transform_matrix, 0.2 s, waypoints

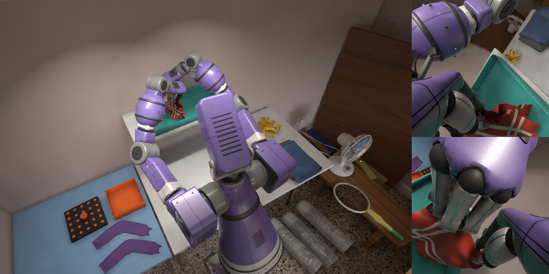R 663 -83 539, 48 -6 -88, 20 98 4, 0, tips 15 38 126, 21 52 126, 2 52 127, -13 48 122. L 568 -70 538, 47 -5 -88, 7 100 -2, 1, tips 14 -34 125, 21 -49 125, 4 -50 127, -12 -47 122. Base. Camera -337 351 1329, 57 -36 -74, -57 -82 -3
right matrix: -0.855 0.202 0.477 0.663 0.198 0.978 -0.058 -0.083 -0.478 0.045 -0.877 0.539; gripper: 0.000; thumb: 0.015 0.038 0.126; index: 0.021 0.052 0.126; middle: 0.002 0.052 0.127; ring: -0.013 0.048 0.122
left matrix: -0.878 0.074 0.473 0.568 0.055 0.997 -0.055 -0.070 -0.476 -0.022 -0.879 0.538; gripper: 0.001; thumb: 0.014 -0.034 0.125; index: 0.021 -0.049 0.125; middle: 0.004 -0.050 0.127; ring: -0.012 -0.047 0.122
base: 0.000 0.000 0.000

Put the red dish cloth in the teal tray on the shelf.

right matrix: -0.849 0.209 0.485 0.661 0.209 0.976 -0.055 -0.104 -0.485 0.055 -0.873 0.534; thumb: 0.021 0.082 0.102; index: 0.019 0.027 0.113; middle: 0.005 0.037 0.118; ring: -0.013 0.047 0.122
left matrix: -0.873 0.074 0.483 0.565 0.052 0.997 -0.059 -0.093 -0.486 -0.027 -0.874 0.534; gripper: 0.000; thumb: 0.021 -0.077 0.103; index: 0.018 -0.026 0.113; middle: 0.006 -0.036 0.119; ring: -0.012 -0.042 0.119
